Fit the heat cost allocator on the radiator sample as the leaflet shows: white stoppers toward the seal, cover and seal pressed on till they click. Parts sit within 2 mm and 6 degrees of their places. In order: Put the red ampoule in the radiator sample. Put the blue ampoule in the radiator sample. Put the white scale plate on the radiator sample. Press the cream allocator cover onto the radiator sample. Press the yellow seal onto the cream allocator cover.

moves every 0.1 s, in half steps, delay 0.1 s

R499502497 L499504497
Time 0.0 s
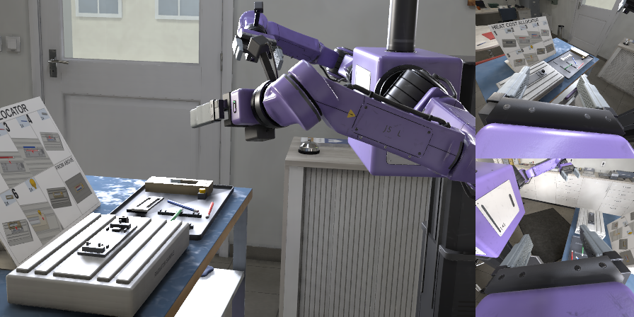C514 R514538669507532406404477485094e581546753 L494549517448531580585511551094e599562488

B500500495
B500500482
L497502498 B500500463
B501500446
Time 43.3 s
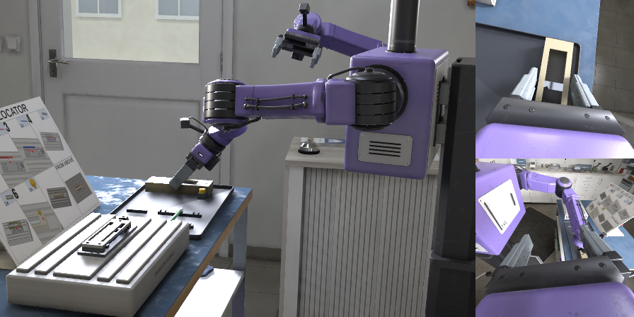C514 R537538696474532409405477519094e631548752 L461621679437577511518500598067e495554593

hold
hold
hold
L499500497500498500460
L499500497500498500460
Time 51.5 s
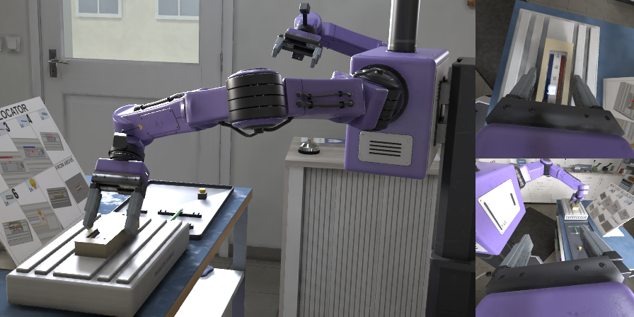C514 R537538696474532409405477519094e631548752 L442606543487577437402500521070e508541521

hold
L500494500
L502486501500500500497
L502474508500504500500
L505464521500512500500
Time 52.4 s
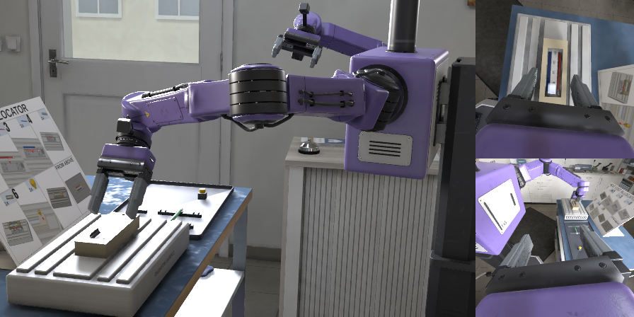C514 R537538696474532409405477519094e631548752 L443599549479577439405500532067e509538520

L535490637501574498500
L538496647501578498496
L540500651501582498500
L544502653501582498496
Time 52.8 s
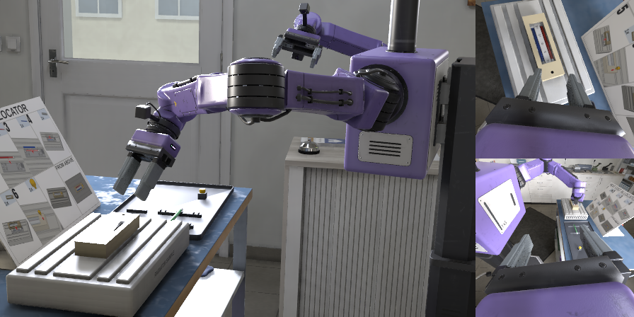C514 R537538696474532409405477519094e631548752 L449596570458577452425500566051e507536522

L545502654501582498500e477500530
L547502655501582498496e474502538
L547502655501582498500e473506540
L549500656501582498496
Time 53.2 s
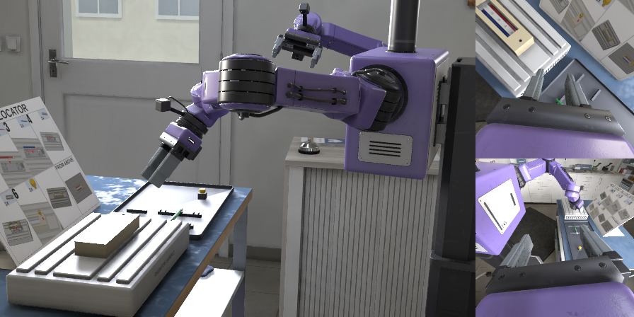C514 R537538696474532409405477519094e631548752 L456596596441577476463501593043e503536528

L549500656502582497500
L552502658502582497497
L553502657502582497500
L554504655501582498500
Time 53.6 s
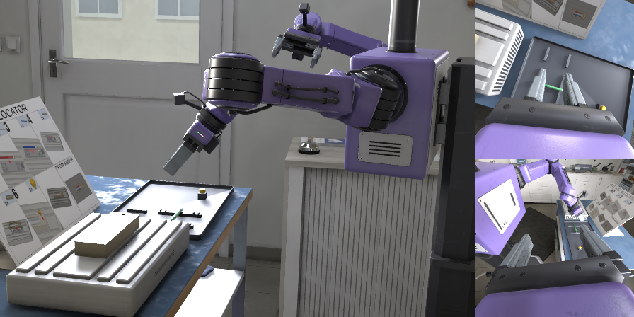C514 R537538696474532409405477519094e631548752 L464596622438578505509501600036e499536537

L551510646501578498500
L549522635501572498500
L542540616501564498500
L538554598503554499500
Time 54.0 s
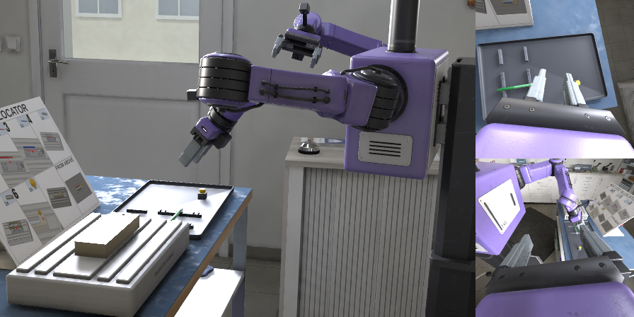C514 R537538696474532409405477519094e631548752 L472598646447579531552501586036e494537547

L529562575503542499500
L522562556501530498500
L514552536501520498500
L509538523501512498500
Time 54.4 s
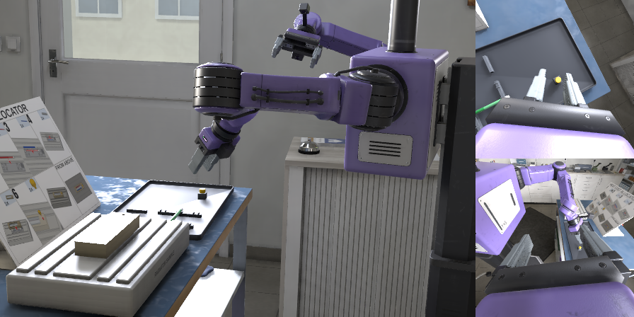C514 R537538696474532409405477519094e631548752 L478608661458579545574501568036e491544557

L505522511
hold
hold
hold
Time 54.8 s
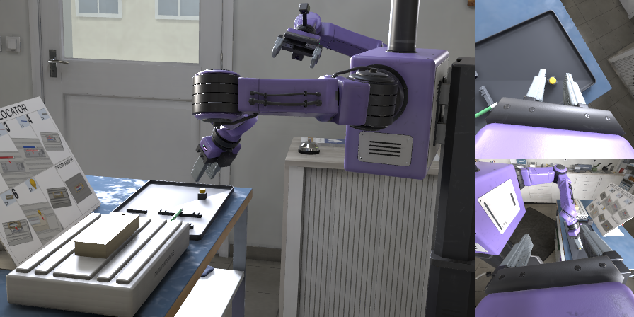C514 R537538696474532409405477519094e631548752 L479612663460579547576500565036e491545558

L500500500500502500500
hold
hold
hold
L496508502500500500494
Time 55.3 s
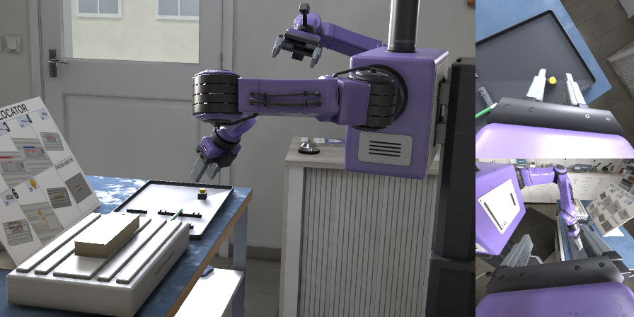C514 R537538696474532409405477519094e631548752 L479612664460579547577500564036e491545558

L495518504
L494534506
L494540506
L496536502
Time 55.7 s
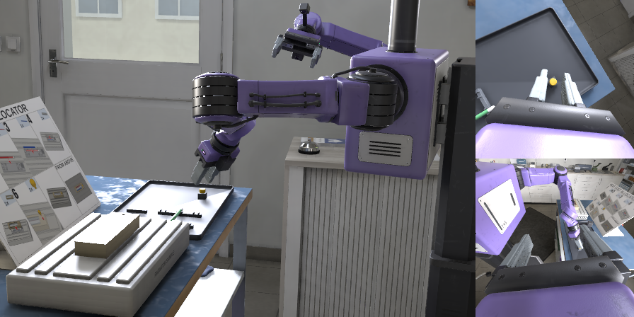C514 R537538696474532409405477519094e631548752 L478616664460579547577500564030e491547558

L499526502
hold
hold
hold
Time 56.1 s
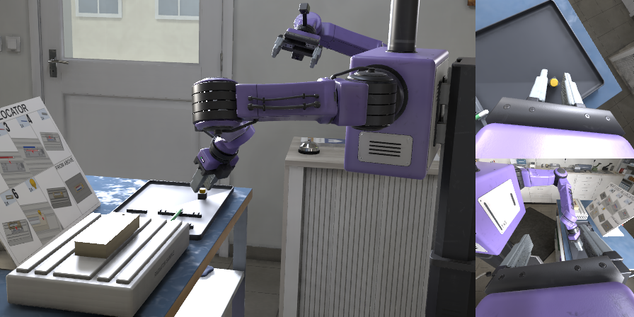C514 R537538696474532409405477519094e631548752 L478620665460579547577500564030e491549560

hold
L500500500502500501470
hold
hold
hold
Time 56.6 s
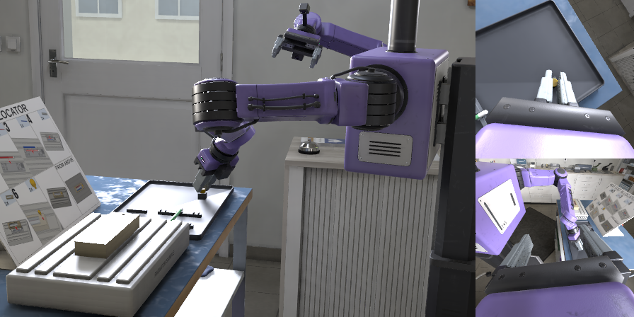C514 R537538696474532409405477519094e631548752 L478620665460579547577500564014e491550559

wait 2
L499496497
L499488497
L499472497e501494491
L498458496500498500500e500482490
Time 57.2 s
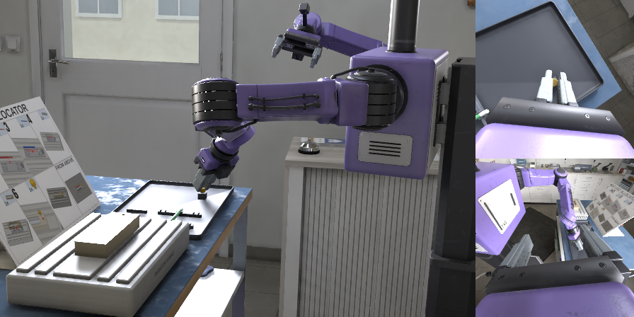C514 R537538696474532409405477519094e631548752 L478618664460578548577500564014e491549559

L495438489500496500500e503472485
L493422478498494499500
L487408462498490499500
L481406446500486500500
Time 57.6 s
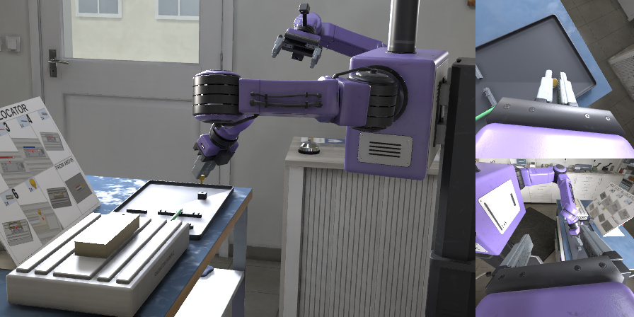C514 R537539696474532409405477519094e631548752 L477609662459579546575500566014e491545556

L472418423500480500500
L465434402500476500500
L457456379500470500500
L451476363498466499500
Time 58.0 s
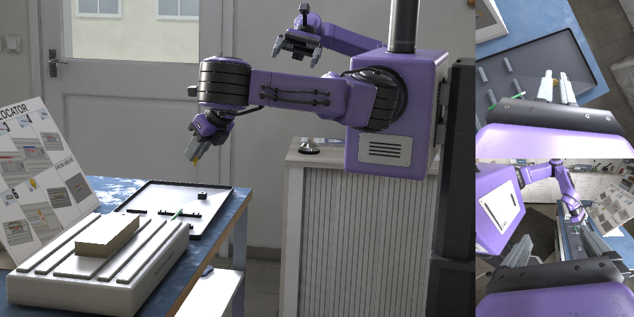C514 R537538696474532409405477519094e630548752 L473595649454578542567500574014e495538546

L447490350498462499500
L446498345498460499500
L445500342500460500500
L445502342500458500500
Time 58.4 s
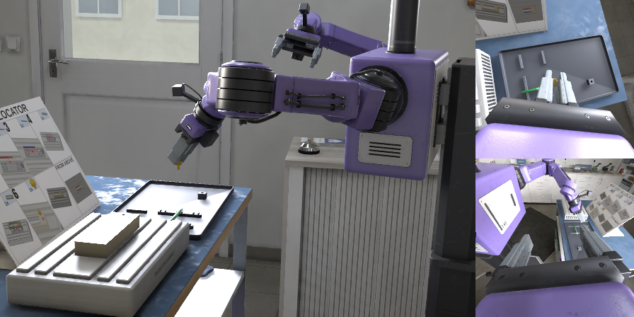C514 R537538696474532409405477519094e630548752 L463593622446579530548500588014e507539523

L445500342499458502500
L446502340497458501500
L446502340497460501500
L446502340498460499500
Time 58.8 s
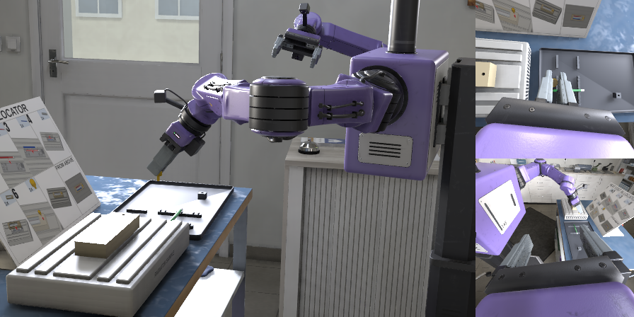C514 R537538696474532409405477519094e630548752 L454593596440578517527500596014e520544509

L449508347500462500500
L452514357500464500500
L461520379500468500500
L469522404497474501500
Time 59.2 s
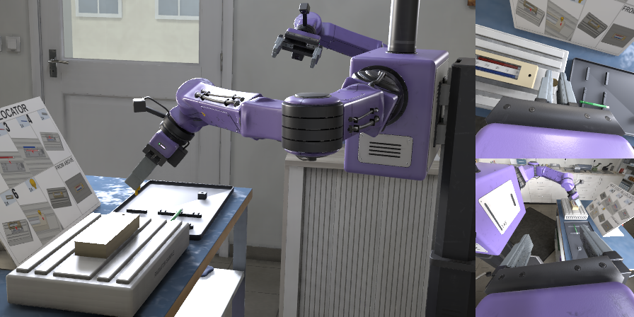C514 R537538696474532409405477519094e630548752 L447594574438578506509499600014e529548504

L479522435497482501500
L486520459
L493514478500494500500
L498508492500498500500
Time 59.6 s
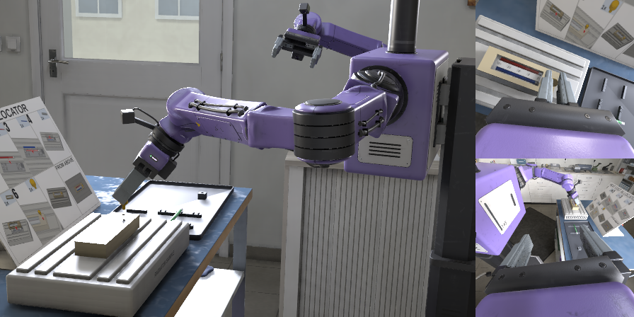C514 R537538696474532409405477519094e630548752 L443598563438578499499500600014e534550501

hold
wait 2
L499500502
L499504502
L500508500
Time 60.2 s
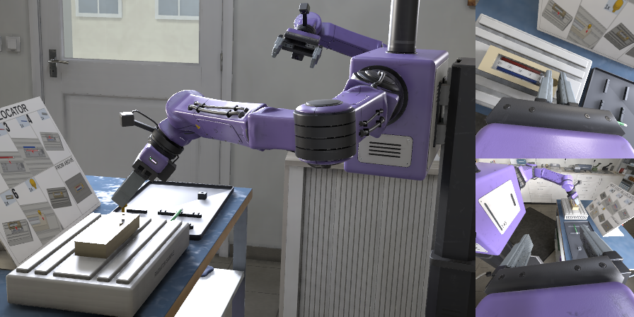C514 R537538696474532409405477519094e630548752 L443598563438578499498500600014e534550501

L502512501
L502514501
L500514500
L500512500
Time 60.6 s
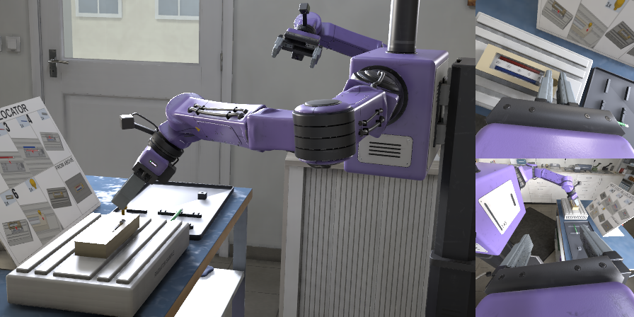C514 R537538696474532409405477519094e630548752 L443600563438578499498500600014e534550501

hold
hold
L498504499
hold
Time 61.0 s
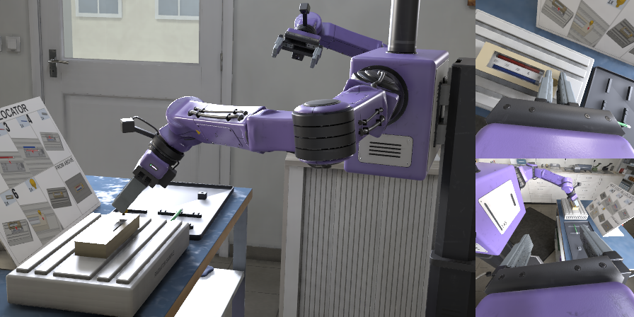C514 R537538696474532409405477519094e630548752 L443601563438578499498500600014e534550501

hold
hold
L500502500
L500504500
L498510499
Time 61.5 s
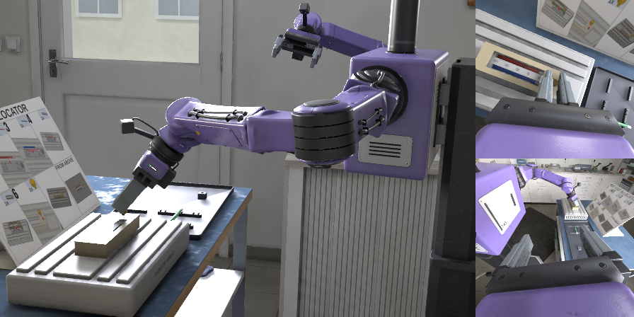C514 R537538696474532409405477519094e630548752 L443602563438578499498500600014e534550501

L497516501
L496518499
L496524499
L496528499
